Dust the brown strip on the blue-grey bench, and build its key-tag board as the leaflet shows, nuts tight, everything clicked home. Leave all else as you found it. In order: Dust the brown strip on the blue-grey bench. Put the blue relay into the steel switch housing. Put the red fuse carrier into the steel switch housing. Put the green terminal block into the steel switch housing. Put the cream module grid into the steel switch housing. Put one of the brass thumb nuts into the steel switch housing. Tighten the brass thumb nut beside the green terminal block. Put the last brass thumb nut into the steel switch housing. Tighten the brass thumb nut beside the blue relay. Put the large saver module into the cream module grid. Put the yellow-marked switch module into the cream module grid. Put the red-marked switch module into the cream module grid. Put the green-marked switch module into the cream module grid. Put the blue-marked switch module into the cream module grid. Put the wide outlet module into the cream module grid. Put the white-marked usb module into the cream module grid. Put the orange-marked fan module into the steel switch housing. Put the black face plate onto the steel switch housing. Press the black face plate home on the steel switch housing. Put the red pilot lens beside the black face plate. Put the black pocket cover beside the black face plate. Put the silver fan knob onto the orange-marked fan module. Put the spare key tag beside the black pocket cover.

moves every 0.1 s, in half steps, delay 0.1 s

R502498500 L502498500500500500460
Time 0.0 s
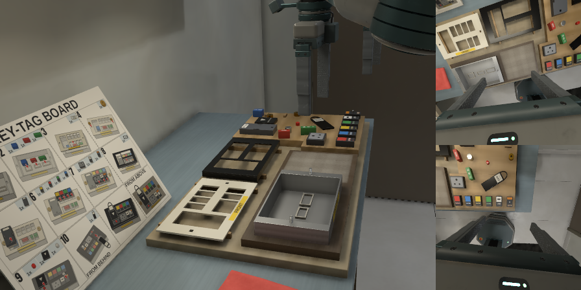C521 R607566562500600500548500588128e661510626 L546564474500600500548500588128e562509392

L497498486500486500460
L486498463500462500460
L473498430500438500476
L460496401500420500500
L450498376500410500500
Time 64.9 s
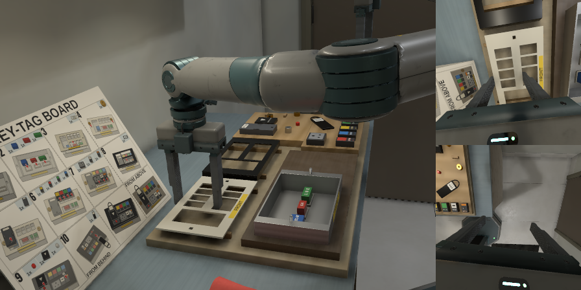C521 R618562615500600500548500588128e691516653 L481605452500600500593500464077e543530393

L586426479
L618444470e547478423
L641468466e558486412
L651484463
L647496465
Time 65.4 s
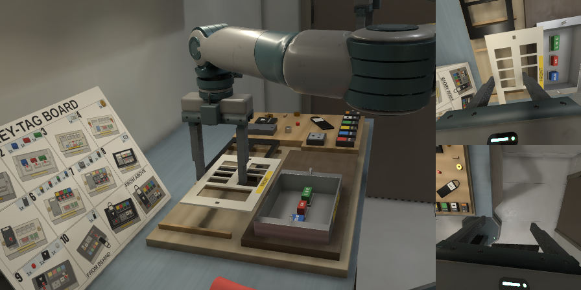C521 R618562614500600500548500588128e691516653 L497591448499600500593501464077e551525381

L638502468
L614510475
L589514481
L555518488
L529516493
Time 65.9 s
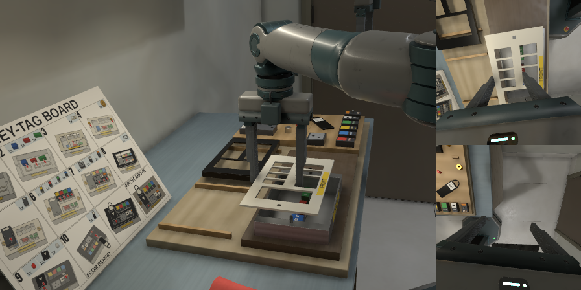C521 R618562614500600500548500588128e691516653 L523592442499600500593501464077e562526366

hold
hold
L502500500
hold
L502498500
hold
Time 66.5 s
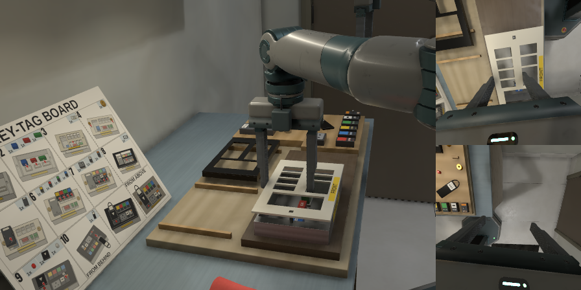C521 R618562614500600500548500588128e691516653 L526594441500600500593500464077e564527365

L502498500
L504500502498500500500
L504504502
L504510502
L502512500
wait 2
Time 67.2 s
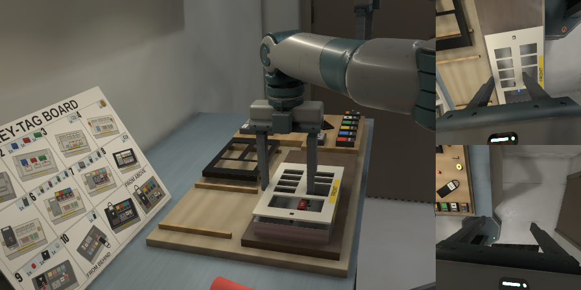C521 R618562615500600500548500588128e691516653 L526596441500600499593500464077e563527365

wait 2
L502504500
L502510500
L502514500
L502512500
hold
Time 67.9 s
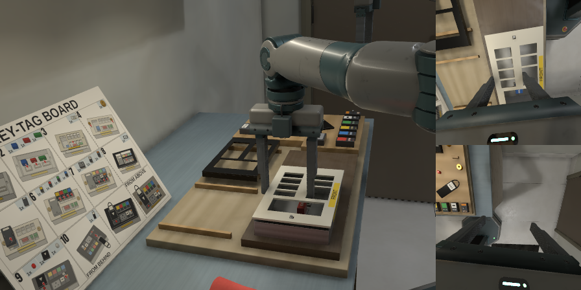C521 R618562615500600500548500588128e691516653 L526598441500600499593500464077e563528365

L502502500
hold
hold
L502500500498500500510
hold
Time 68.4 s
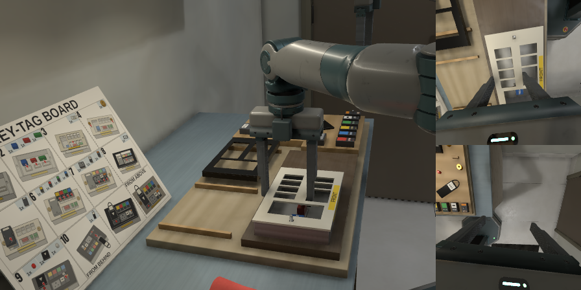C521 R618562614500600500548500588128e691516653 L526599441500600500593500464077e564528365

hold
hold
hold
hold
L502478500
L502458504
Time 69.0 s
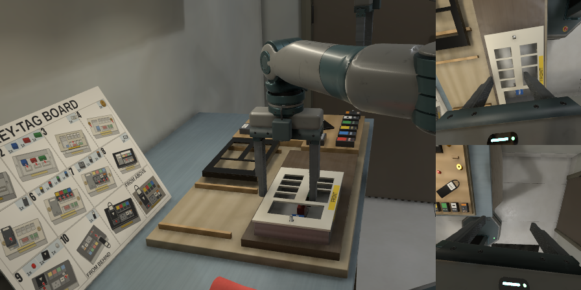C521 R618562614500600500548500588128e691516653 L526599441500600499593500464087e563528365

L509444531502506500500
L516444565500510500500e460480544
L525458606500516500500e433480577
L530470636500518500460e418478605
L535484653500520500460
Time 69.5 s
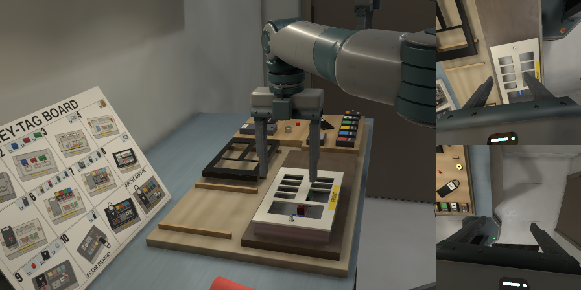C521 R618562614500600500548500588128e691516653 L528591449500600500591500460087e559526370

L538492661500522500460
L538494661500524500480
L538496661500526500500
L538498661502526500500
L538498663502526500500e446494662
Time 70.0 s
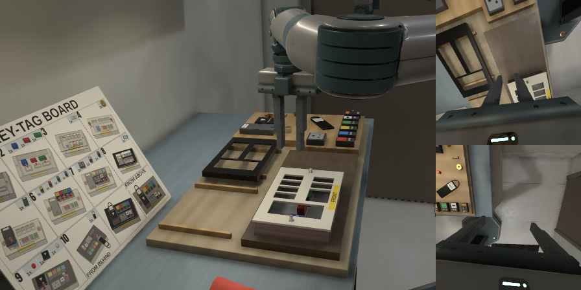C521 R618562615500600500548500588128e691516653 L535589481500600499584499446034e542523397

L538498663502526500500e456494665
L538498663502528500500e468492668
L538500661502528500500e479498669
L538500661502528500500e490496666
L538496661502528500500e498498667
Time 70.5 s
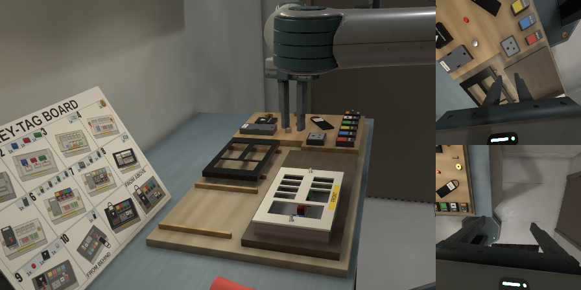C521 R618563615500600500548500588128e691516653 L542589514500600499572499431034e533522430

L538498661502526502500
L536496661502526502500
L536500661502526502500
L536502661502526500500
L536502659502524500500
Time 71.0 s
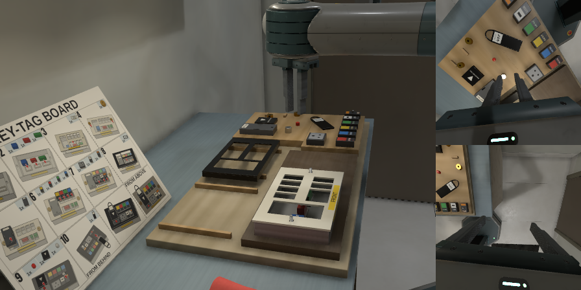C521 R619562615500600500548500588128e691515653 L549589547500600498558499419034e535521464

L533506649502522502500
L530510636504520502500
L523518606504518502500
L515524575504516502500
L508520541502512502500
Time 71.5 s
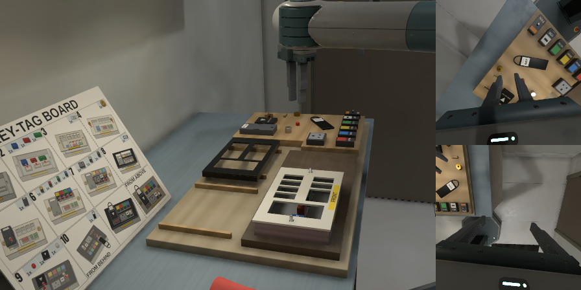C521 R619562615500600500548500588128e691515653 L556590577501600499545498411034e546523493

hold
L500502504
hold
hold
hold
hold
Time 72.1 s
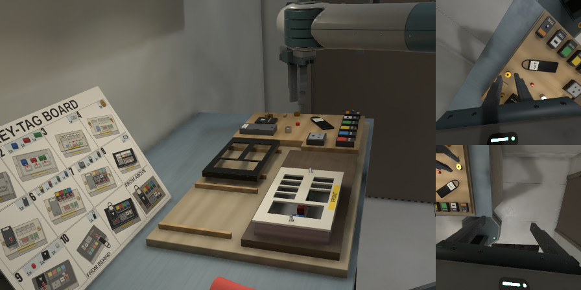C521 R618562615500600500548500588128e691515653 L557593583500600499540499408034e549525498

L500498496
hold
L499498494
L500498496
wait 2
L500520500
L500542500502500500500
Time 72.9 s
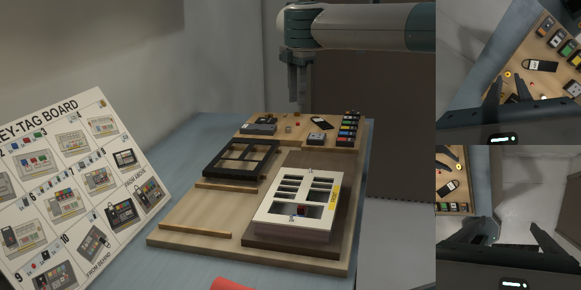C521 R618562615500600500548500588128e691515653 L557593582500600499540500408034e548525498

L500556500
L500550500
L500532498
hold
hold
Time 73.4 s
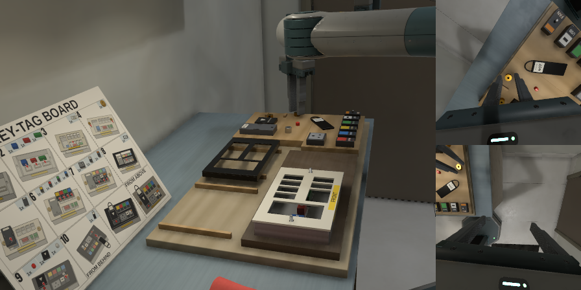C521 R618562615500600500548500588128e691515653 L557602583500600500540500408034e549530498

hold
hold
L502498498500500500466
hold
hold
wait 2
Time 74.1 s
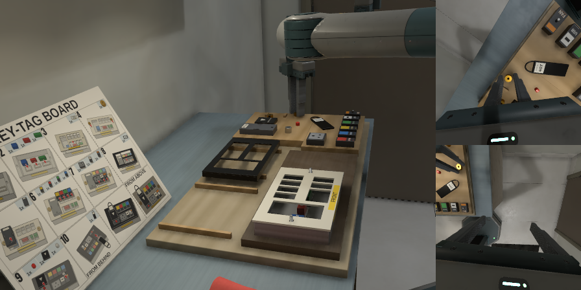C521 R618562615500600500548500588128e691515653 L557603583500600500540500408018e549530498

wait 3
L500480496
L499458492
L497434474500494500500
L495422446500486500500
L490428402500478500500
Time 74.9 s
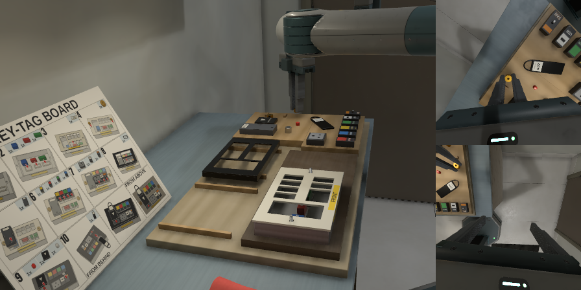C521 R618562615500600500548500588128e691515653 L556598582500600500540500409018e548527497

L485446367500474498500
L482468339500472498500
L481484327498470498500
L481492325498468498500
L481496325498466498500
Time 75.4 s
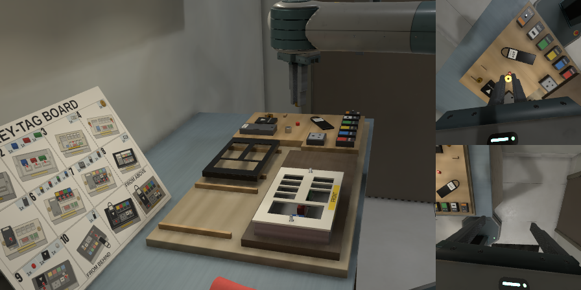C521 R618562615500600500548500588128e691515653 L553588558499600501556501417018e537522473

L481498325498466498500
L482498323498464498500
L482500323498464498500
L482500323498464498500e509502330
L481500325498464498500e521500325
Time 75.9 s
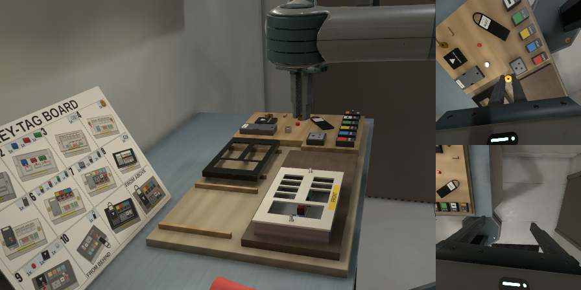C521 R618562615500600500548500588128e692515653 L549587523499600501574501433018e532522439

L481500325498464498500e533502326
L481500325498464498500e547502323
L481500325498466498500
L481502331498468500500
L484506343498472500500
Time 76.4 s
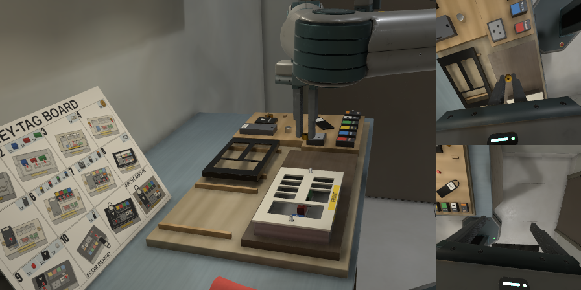C521 R618562615500600500548500588128e691516653 L545588488500600501588500453018e539522403

L487514369498474500500
L490520400498478500500
L496522438498484500500
L497518470
hold
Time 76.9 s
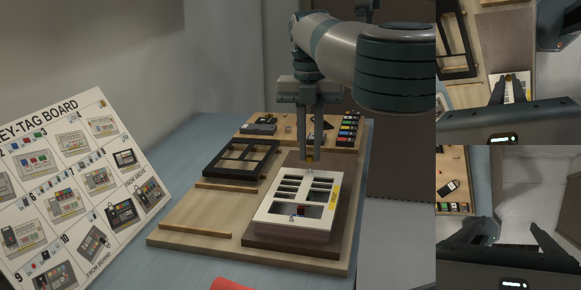C521 R618562614500600500548500588128e691516653 L542591463500600500595500469018e552525379

hold
L502500500
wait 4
L502498502
hold
hold
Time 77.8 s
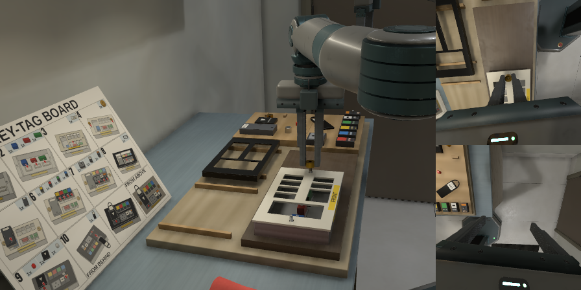C521 R618562615500600500548500588128e691516653 L542592462500600500595500470018e553526378

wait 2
L504506500502500500500
L506512499
L506516499
L504514500
L502510500500500498500
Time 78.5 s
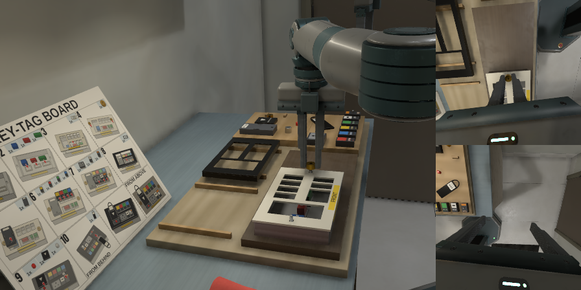C521 R618562615500600500548500588128e691516653 L542594462500600500595500470018e553527378

hold
hold
L502502500
hold
hold
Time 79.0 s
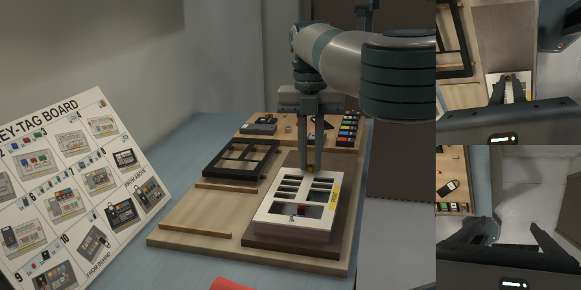C521 R618562615500600500548500588128e691516653 L542595462500600500595500470017e553527378

L502502500500546500500
L502500500500592500500
L502500500500632500500
L502500500500646500500e500500502
L502500500500650500500
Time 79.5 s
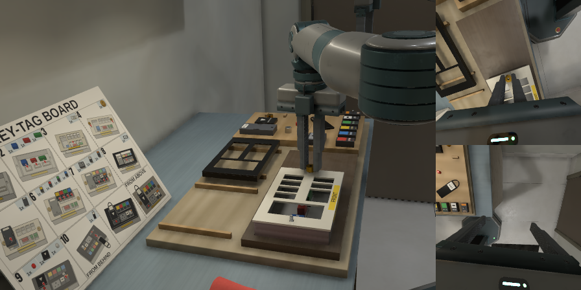C521 R618562615500600500548500588128e691516653 L542595462500600500578500437017e553528378

L502500500500650500500
Re498502500 L502500500500650500500e498498502
L502500500500650500500
L502500500500650500500
L502500500500650500500
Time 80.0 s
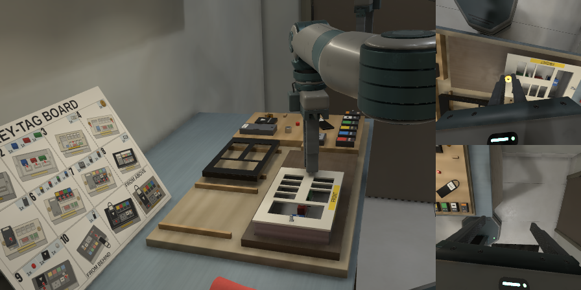C521 R618562615500600500548500588128e691516653 L542595462500600500485500401017e552527378

L502500500500650500500e498500502
L502500500500650500500
L502500500500650500500
L502500500500648500500
Re500500500 L502500500500648500500e498500502
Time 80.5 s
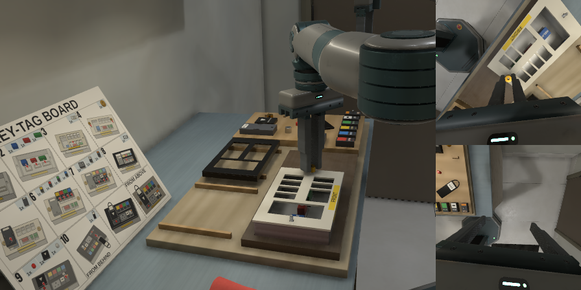C521 R618562615500600500548500588128e691516653 L542595462500600499407499464017e552527378

L502500500500650500500
L502500502500650500500
L502500502500650500500
Re498500500 L502500502500650500500e498498502
L502500500500650498500
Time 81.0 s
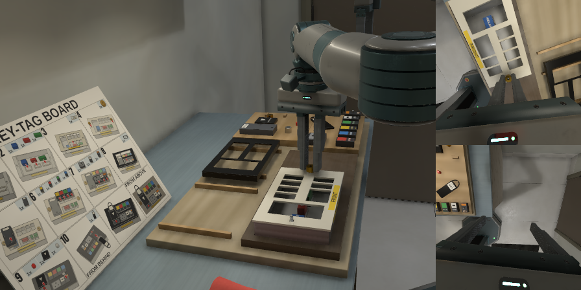C521 R618562615500600500548500588128e691516653 L542595462499600500422500562017e553528378

L504500500500650498500
L504500500500648500500
L504500500500648500500e496500502
Re496506500 L504500500500650500500
L504500500500650500500
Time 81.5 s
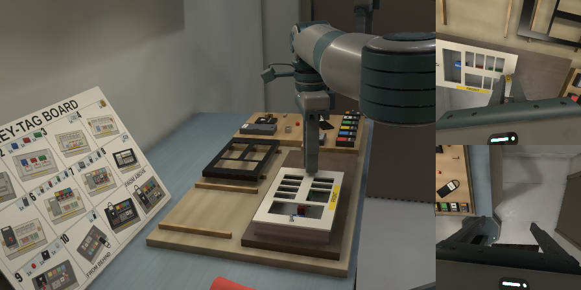C521 R618562615500600500548500588128e691515653 L542595462499600500514500599017e553528378

L504500500500650500500e496500504
L504500500500648500500
L504500500500616500500
L504500500500572500510
hold
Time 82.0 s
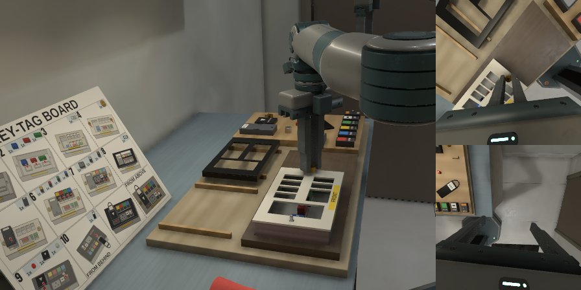C521 R618562615500600500548500588128e691516653 L542595462500600501591500541017e553528378

L502500500500508500500
L500498500500468500500
L500498498500420500500e496498502
L500498498500378500500
L502498498500358500500
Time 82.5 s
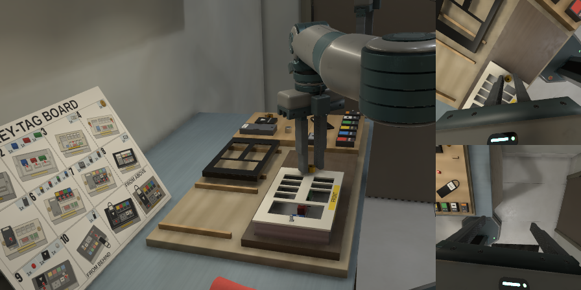C521 R618562615500600500548500588128e691516653 L542595462500600501591499542027e553528378

L502498500500352500500e496498502
L502498500500350500500
L502498500500348500500
L502498500500348500500
Re500500500 L502498500500348500500e496498504
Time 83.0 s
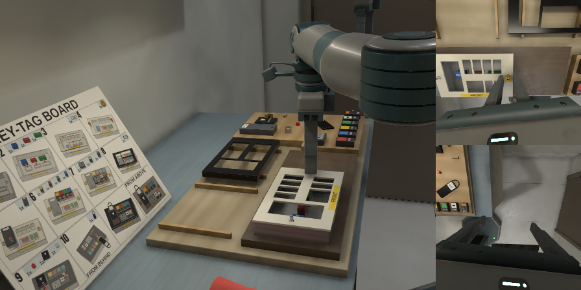C521 R618562615500600500548500588128e691516653 L542595462500600500512500599027e553528378

L502498500500348500500
L502500500500350500500
L502498498500350500500
L502500498500350500500e496498502
Re494508501 L502498498500348500500
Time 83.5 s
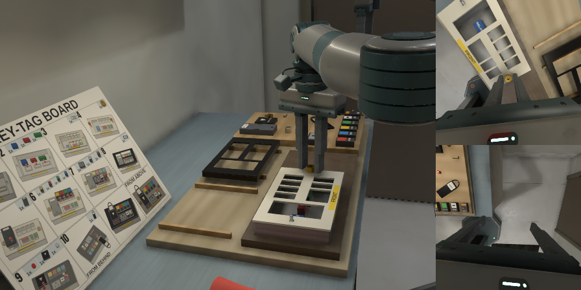C521 R618562615500600500548500588128e691516653 L542595462500600500420500560027e552528378

L502498500500348500500
L502498500500348500500e496500504
L502498500500348500500
L502498500500348500500
Re500500500 L502500500500350500500e498498502
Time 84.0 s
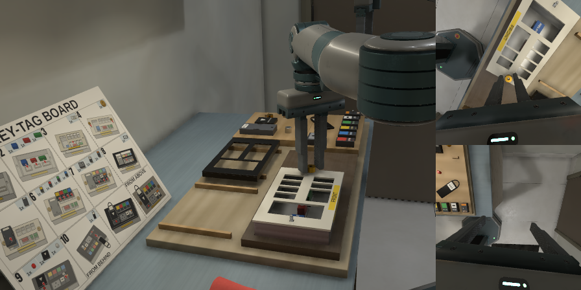C521 R618562615500600500548500588128e691516653 L542595462500600499409500459027e552528378

L502498500500350502500
L502498500500350502500
L502498500500348500500
L502498500500348500500e500500502
L502498498500348500500
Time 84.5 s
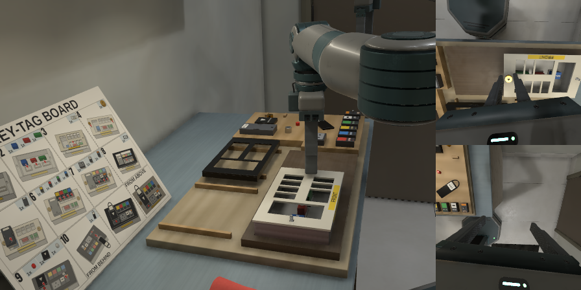C521 R618562615500600500548500588128e691516653 L542595462500600500490500400027e552528378

L502498498500350500500
L502500500500374500500e496498502
L502500500500418500500
L502498500500462500472
hold
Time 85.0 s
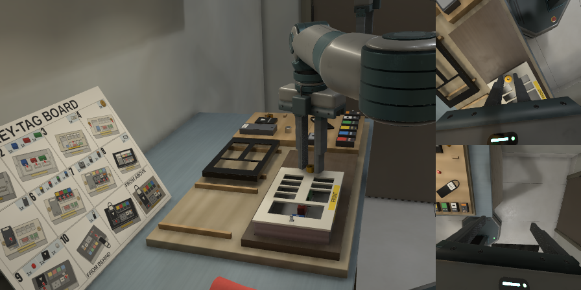C521 R618562615500600500548500588128e691516653 L542595462500600500575500433027e553528378

hold
hold
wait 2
L502498500500546500500
L502498500500592500500
L502498500500630500500
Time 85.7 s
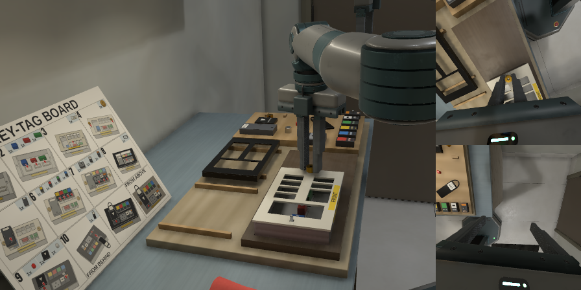C521 R618562615500600500548500588128e691516653 L542595462500600500575500434018e553527378

Re496500498 L502498500500644500500e496498504
L502498500500648500500
L502498500500648500500
L500498500500648500500
L500498500500648500500e498500504
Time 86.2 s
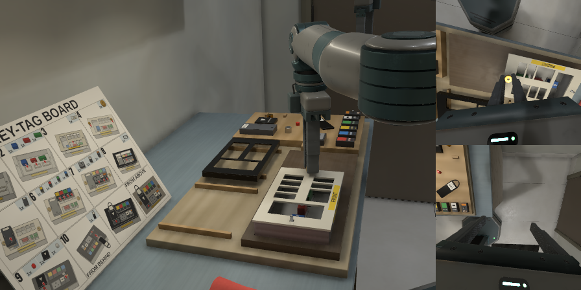C521 R618562614500600500548500588128e691516653 L542595462501600500489500401018e553528378

Re494508501 L502498500500650500500
L502498500500650500500
L502498500500650500500e500498500
L502498500500648500500
L502498502500648500500
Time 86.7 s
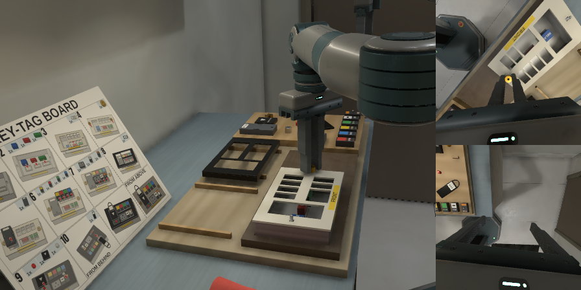C521 R618562614500600500548500588128e691516653 L542595462500600499409500459018e552528378

L502498502500648500500
Re498500500 L502498502500648500500e498498502
L502498502500650500500
L504498502500650500500
L504498502500650500500
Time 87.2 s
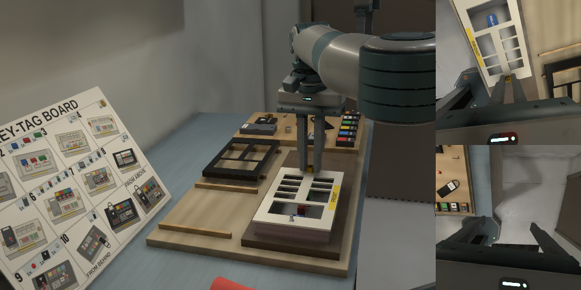C521 R618562614500600500548500588128e691516653 L542595462500600499418500557018e552528378

Re498500500 L504498502500648500500e500498500
L504498502500648500500
L504498500500648498500
L504498500500650498500
L504498500500650498500e498500500
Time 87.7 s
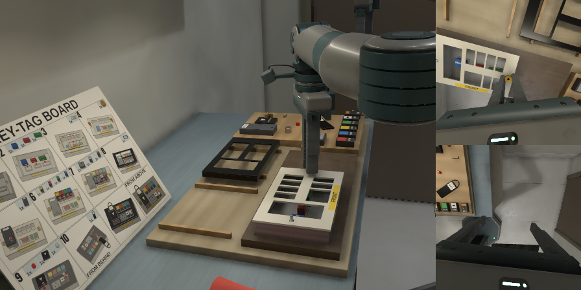C521 R618562614500600500548500588128e691516653 L542596462499600500508500600018e553528378

L504498500500650500500
L504498500500646500500
L504498500500610500500
L504498500500566500510
L504498500500528500508
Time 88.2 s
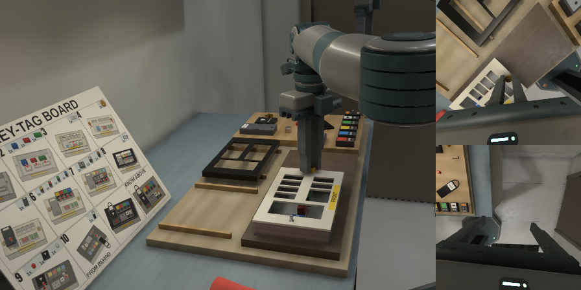C521 R618562615500600500548500588128e691516653 L542596463500600500588500547018e553528378

L504498498500508500500
L502498498
L502498498500496500500
L500498500500462500500
L502498500500416500500e496496502
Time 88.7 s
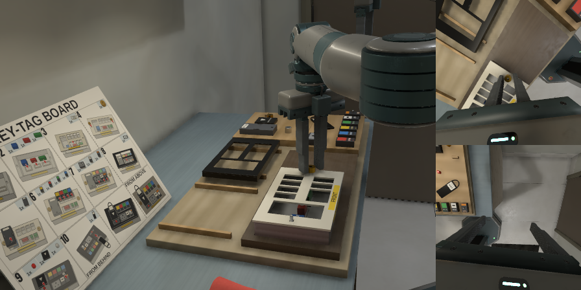C521 R618562615500600500548500588128e691516653 L542595462500600500593500536026e553528378

L502500500500376500500
L502498500500356500500
Re500500500 L500498500500350500500e498496502
L500498498500350500500
L502498498500350500500
